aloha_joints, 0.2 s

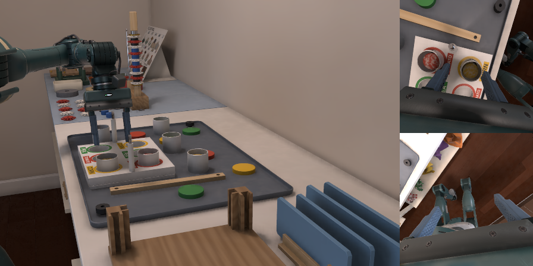R joints 121 50 -74 125 132 -108 85, 269 -175 296, -1 0 -100, 0 -100 0, 110. L joints 85 83 -79 133 95 -78 -5, 348 271 107, 16 -23 -96, -81 -58 0, 66. Torso joints 257. Base. Camera 860 -733 448, -26 92 -29, 96 27 -2
[1.484, 1.453, -1.383, 2.319, 1.660, -1.367, -0.082, 0.60, 2.111, 0.870, -1.289, 2.183, 2.296, -1.888, 1.489, 1.00, 0.257, 0.000, 0.000, 0.000]

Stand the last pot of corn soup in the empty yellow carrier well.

[1.573, 1.345, -1.411, 2.132, 1.687, -1.484, -0.120, 0.60, 2.110, 0.870, -1.289, 2.183, 2.295, -1.888, 1.489, 1.00, 0.258, 0.000, 0.000, 0.000]
